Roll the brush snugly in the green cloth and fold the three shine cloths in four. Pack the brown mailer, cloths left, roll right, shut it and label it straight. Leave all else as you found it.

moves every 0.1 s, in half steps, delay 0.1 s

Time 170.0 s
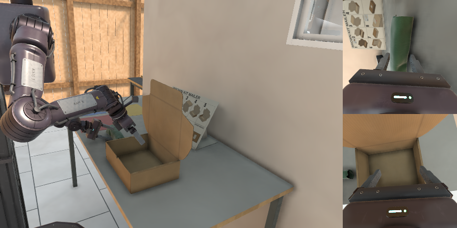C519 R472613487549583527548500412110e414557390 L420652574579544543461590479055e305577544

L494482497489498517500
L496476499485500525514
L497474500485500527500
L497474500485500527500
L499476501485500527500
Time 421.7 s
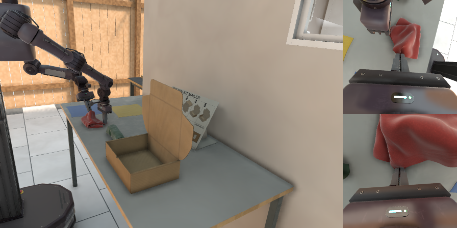C519 R397661633500600501432499573002e375550575 L369645643536585462428500431002e268577662

hold
hold
hold
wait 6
R496490495500500500510
R496478495500500500520
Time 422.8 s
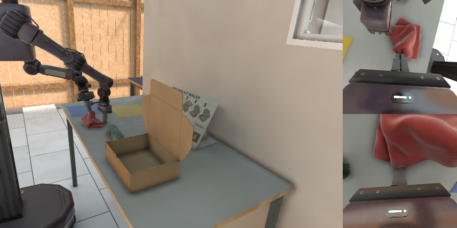C519 R396661633500600500432500573000e376550574 L369645643536585462428500431002e268577663

R500476496
R499482497500502500534
R497490496
R497494496
R497496496
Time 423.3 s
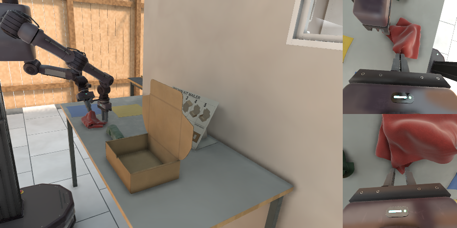C519 R397657633500600500432500574034e379549572 L369645643536585462428500431002e268577662

hold
hold
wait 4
R500498500502498501507
R501500503502498501516
R500500504501498498500
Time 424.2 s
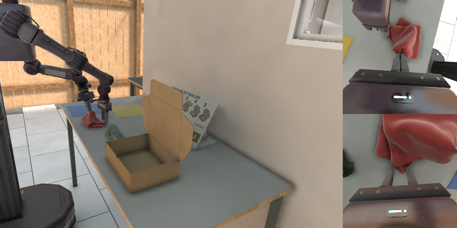C519 R397657634499600501432499573034e378549572 L369645643536585462428500431002e268577663

R500502504501498498522
R499506502500498500500
R498510499
R498512499
R500514496
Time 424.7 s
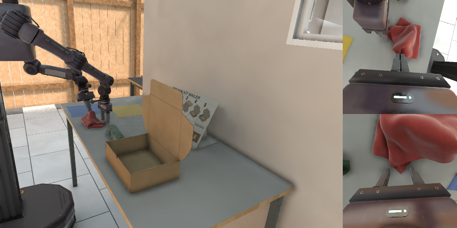C519 R397660635500600501431499572056e375549576 L369645643536585462428500431002e268577662

R497508496
hold
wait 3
R497498496
R497500496
R497502496
